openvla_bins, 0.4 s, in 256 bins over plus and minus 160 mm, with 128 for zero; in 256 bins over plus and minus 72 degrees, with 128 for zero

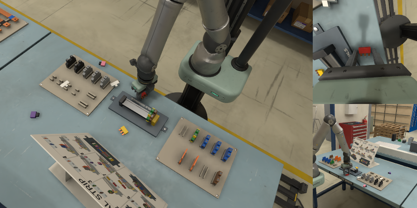R -61 -44 988, -12 50 86, 72 -55 42, 44. Base. Camera 840, 12 -50 -86

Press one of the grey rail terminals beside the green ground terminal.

123 116 112 128 127 127 103 128 128 128
